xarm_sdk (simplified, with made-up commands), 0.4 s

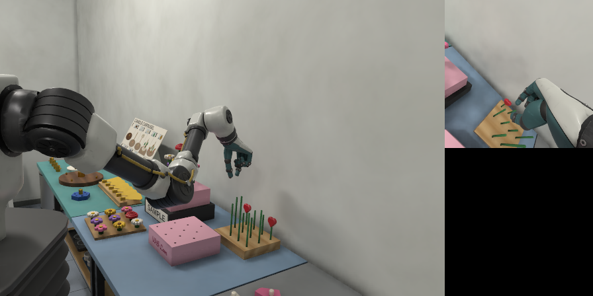R 577 -531 230, 0 0 -100, 72 -70 0, 8, tips 15 30 125, 16 63 126, 6 44 75, -10 40 66, -22 39 59. Base. Camera -632 -452 587, 98 -3 -22, -2 -100 5
arm.set_servo_cartesian([577.3, -531.5, 229.8, 179.9, 0.0, 45.8])
arm.set_gripper_position(70)
arm.move_thumb(15.1, 30.4, 124.7)
arm.move_index(15.7, 62.9, 125.8)
arm.move_middle(6.2, 43.7, 74.7)
arm.move_ring(-10.3, 40.2, 65.8)
arm.move_little(-21.5, 39.5, 59.2)
base.move(0.0, 0.0, 0.0)

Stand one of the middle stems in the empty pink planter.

arm.set_servo_cartesian([584.6, -543.0, 211.8, 179.9, 0.0, 45.8])
arm.move_thumb(15.2, 30.4, 124.8)
arm.move_index(15.6, 63.3, 125.9)
arm.move_ring(-10.4, 40.3, 65.9)
arm.move_little(-21.3, 39.5, 59.2)
